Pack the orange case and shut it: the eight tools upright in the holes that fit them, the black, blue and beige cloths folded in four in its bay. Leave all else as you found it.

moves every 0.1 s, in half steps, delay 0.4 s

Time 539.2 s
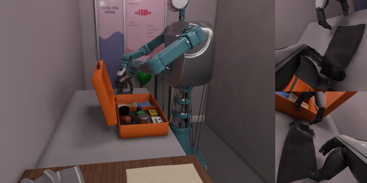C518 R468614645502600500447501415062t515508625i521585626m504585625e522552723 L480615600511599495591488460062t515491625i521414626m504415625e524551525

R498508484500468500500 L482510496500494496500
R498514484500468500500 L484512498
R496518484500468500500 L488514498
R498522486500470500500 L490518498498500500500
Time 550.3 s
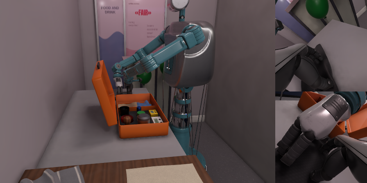C518 R467629623500600500514500401061t515509624i521585626m504585625e509561693 L486629625500600500515500401061t515491625i521415625m504415625e519552544

R500508502t500504500i500495500m500495500 Lt500496500i500505500m500505500
Rt500504500i500495500m500495500 Lt500495500i500505500m500504500
Rt500504500i500495500m500495500 Li500505500m500504500
Rt500504500i500495500m500495500 Lt500495500i500505500m500504500
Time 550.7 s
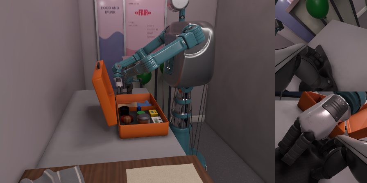C518 R467629622500600500514500401050t515514625i521580626m504579625e509561693 L486629625500600500515500401051t515488625i521421625m504422625e519552544

R500506502t500504500i500495500m500496500 Lt500495500i500505500m500504500
Rt500505500i500495500m500496500 Lt500495500i500505500m500504500
Rt500505500i500495500m500496500 L500504500t500495500i500505500m500504500
Rt500505500i500495500m500496500 Lt500494500i500505500m500504500
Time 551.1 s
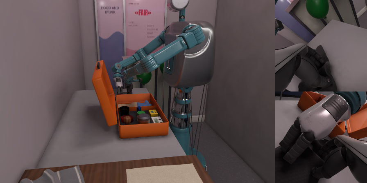C518 R467629622500600500514500401042t515518624i521575625m504574625e509561693 L486629625500600500515500401043t515485625i521426625m504427625e519552544

Rt500505500i500495500m500496501 L500506500t500494500i500505500m500504500
Rt500505500i500495500m500496501 Lt500494500i500505500m500504501
Rt500506500i500495500m500495500 Lt500494500i500506500m500504501
Rt500506500i500494500m500495500 Lt500494500i500506500m500505500
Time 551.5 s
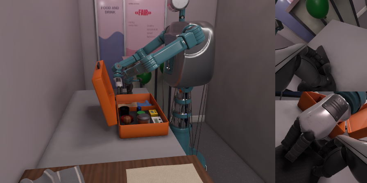C518 R467629622500600500514500401033t515521625i521570625m505569625e509561693 L486629625500600500515500401034t515481625i521432625m504431625e519552544

Rt500506500i500494500m500495500 Lt500493500i500506500m500506500
Rt500506500i500494500m500495500 Lt500493500i500506500m500506500
Rt500506500i500494500m500495500 Lt500493500i500506500m500505500
Rt500506500i500494500m500495500 L500504498t501493499i500507499m500506499
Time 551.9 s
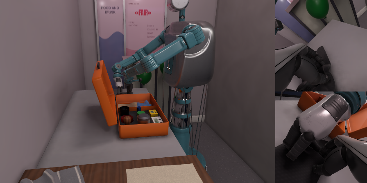C518 R467629622500600500514500401022t515526625i521564626m505564625e509561693 L486629625500600500515500401023t515475625i521437626m504436626e519552545

Rt500507500i500494500m500495500 Lt501492499i500507499m500506499
Rt500507499i500493499m500495500 L500506498t500493499i500507499m500505500
Rt500509499i500492498m500495500 Lt500494500m500505500
R502506502t500503499m500495500 Lt500499500i500505499m500505500
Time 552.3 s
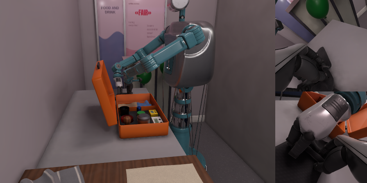C518 R467629622500600500514500401010t515532625i521557626m505557625e509561693 L485629625500600500515500401011t515469625i521444626m504443626e519552545

Ri500497499m500494499 Lt500496499i499502499
Rt500509497i499495498m500498498 Lt501490498i499506498m500503499
R500508502t501514496i499493497m500498498 Lt501485496i499508497m500503498
Rt501518495i499490497m500497498 L502506498t501482494i499509496m501504497
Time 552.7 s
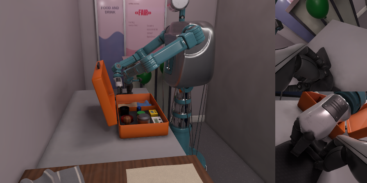C518 R467629622500600500514500401003t515535626i521552626m505553626e509561693 L485629625500600500515500401002t515465625i522449626m504448626e519552544

hold
R500506502 Lt501483495i498510496
Lt501484495
hold
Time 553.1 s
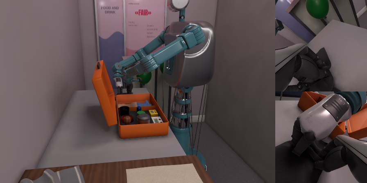C518 R467629622500600500514500401001t515535625i521552626m504551625e509561693 L485629625500600500515500401002t515466626i522450626m504449626e519552544

L500506500
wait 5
R500508502
hold
hold
R500506502
hold
hold
hold
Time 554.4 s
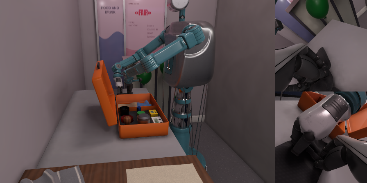C518 R467629622500600500514500401000t515536625i522552626m504551626e509561693 L486629625500600500515500401001t515465625i521449626m505449626e519552544

hold
R500508502
hold
hold
R500506502
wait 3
R500508502 L500504498
hold
L500506500
R500506502
hold
hold
R500494502 L500492500
R500478502 L500478498
R500462500 L500462500
R500452500 L502450500
R500446500 L502444500
R500444500 L500444500
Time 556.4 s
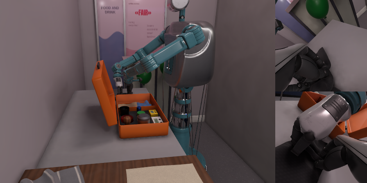C518 R467629623500600500514500401000t515536625i522551626m504551626e509560693 L486629625500600500514500401001t515465625i521449626m505449626e519552544

R502444500 L502444502
R504444502 L504444502e488464486
R508444502 L508444500
R514446502 L514446502
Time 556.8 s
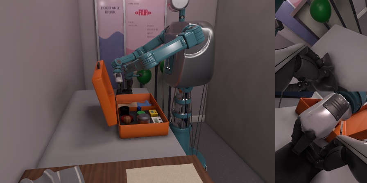C518 R467619623500600500514500401000t515536625i522551626m504552626e508557697 L486619625500600500515500401001t515465625i521449626m505449626e517547540

R516450502 L516448502
R516454502 L516454502
R514460502e496480516 L516460502
R514464502 L514464504
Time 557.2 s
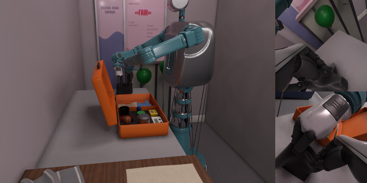C518 R468607623500600500514500401000t515536625i522551626m504552626e506553701 L487607625500600500515500401001t515465625i521449626m505449626e514540537

R510472502 L510472502
R508480500 L508480500
R504490500 L504490500
hold
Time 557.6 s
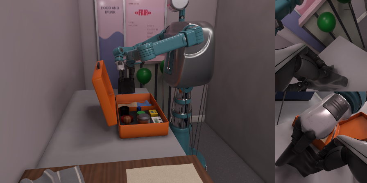C518 R471597623500600500514500401000t515536625i522551626m504552626e506549704 L490597626500600500515500401001t515465625i521449626m505449626e513534535

hold
hold
hold
hold
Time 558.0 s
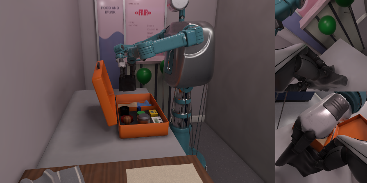C518 R473592624500600500514500401000t515536625i522551626m504552626e505547706 L492592626500600500515500401001t515465625i521449626m505449626e513532534

hold
hold
hold
hold
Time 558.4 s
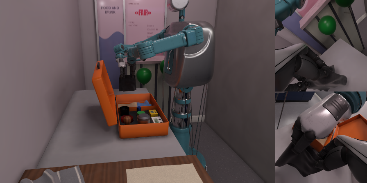C518 R473592624500600500514500401000t515536625i522551626m504552626e505547706 L492592626500600500515500401001t515465625i521449626m505449626e513532534

hold
hold
hold
hold
